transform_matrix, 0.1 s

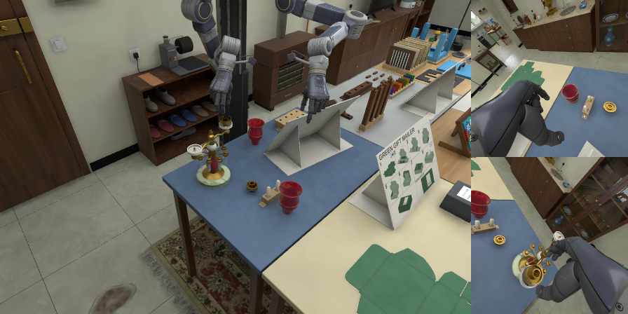R 356 -192 302, 1 0 -100, 79 -62 1, 60, tips 15 9 124, 24 84 125, 6 84 125, -10 40 66, -21 39 59. L 575 51 343, -4 -17 -98, -97 25 0, 48, tips 15 -4 124, 15 -89 125, 6 -44 74, -10 -40 66, -21 -40 59. Base. Camera 1410 -500 917, -74 25 -63, 32 95 0
right matrix: 0.618 0.786 0.008 0.356 0.786 -0.618 -0.004 -0.192 0.002 0.009 -1.000 0.302; gripper: 0.060; thumb: 0.015 0.009 0.124; index: 0.024 0.084 0.125; middle: 0.006 0.084 0.125; ring: -0.010 0.040 0.066; little: -0.021 0.039 0.059
left matrix: -0.243 -0.969 -0.040 0.575 -0.953 0.246 -0.174 0.051 0.179 -0.004 -0.984 0.343; gripper: 0.048; thumb: 0.015 -0.004 0.124; index: 0.015 -0.089 0.125; middle: 0.006 -0.044 0.074; ring: -0.010 -0.040 0.066; little: -0.021 -0.040 0.059
base: 0.000 0.000 0.000

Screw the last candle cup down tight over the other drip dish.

right matrix: 0.483 0.875 0.011 0.357 0.875 -0.483 -0.001 -0.193 0.005 0.010 -1.000 0.308; index: 0.023 0.084 0.125; middle: 0.006 0.085 0.125; ring: -0.010 0.041 0.065
left thumb: 0.015 -0.003 0.124; middle: 0.006 -0.044 0.073; ring: -0.010 -0.040 0.065
